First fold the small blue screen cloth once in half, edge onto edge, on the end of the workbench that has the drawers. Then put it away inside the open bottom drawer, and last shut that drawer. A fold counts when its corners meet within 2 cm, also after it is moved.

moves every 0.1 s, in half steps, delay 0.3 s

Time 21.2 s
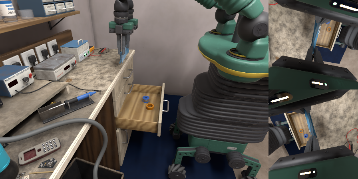C532 R484574483495600501402495521003e559493509 L478574455495600501598506479009e549483423

Le513500534
hold
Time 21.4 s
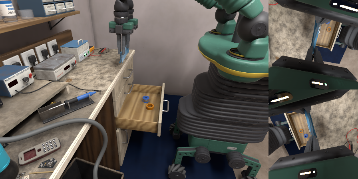C532 R484574483495600501402494521003e559493509 L479574456495600501598506479009e551483427

Re497508515 Le506502513
Re492514525
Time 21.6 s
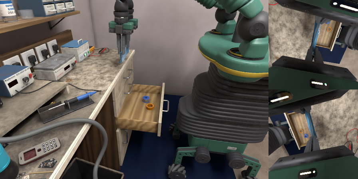C532 R484574483495600501402494521003e559493509 L478574456495600501598506479009e552482430

Re492516525
R500506500e495512522 L502506499
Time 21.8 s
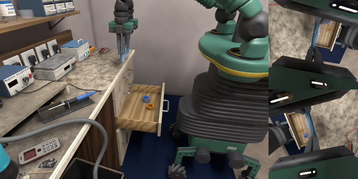C532 R484574483495600501402494521003e559493509 L479574456495600501598506479009e553483433

R510518494e501502517 L510518494
R521532488500500503500e508490512 L521532488500500503500
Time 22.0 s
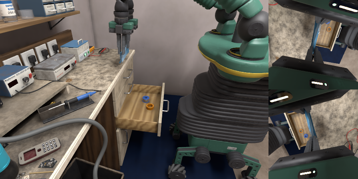C532 R484574483495600501402494521003e558494512 L478574456494600501598506479009e553483434

R533552480501498504500e512484511 L533550480501498504500
R543566477501498504500 L543566474501498504500
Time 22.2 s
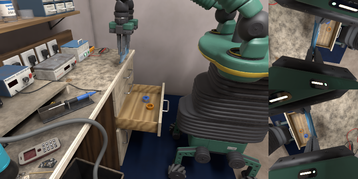C532 R484575482495600501402494521003e557496514 L479575455495600501598505479009e553483434

R549576472501498504500 L549576472501498504500
R551580470501498504500 L554580470501498504500
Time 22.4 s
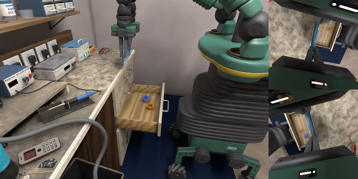C532 R487579481493600501402493521003e558495516 L482579454493600501598507479009e555481434

R552584469500498506500 L552580469500498506500
R549584472501498507500 L551584470501498507500
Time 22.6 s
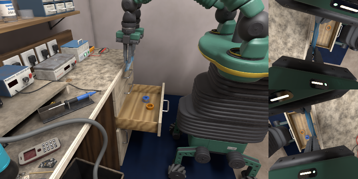C532 R492587478491600502402491520003e559493517 L487587451492600502598509480009e556479433

R541588474502498509500 L543590474502498509500
R529592478502498512500e486516462 L530594477503498513500
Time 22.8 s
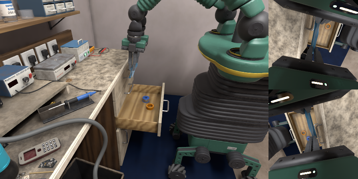C532 R498596475489599502402489519003e560492516 L493595448490599502598511481009e558478432

R513598484503498519500e483524449 L514596483504498517500
R498602491504498523500 L501600492504498520500
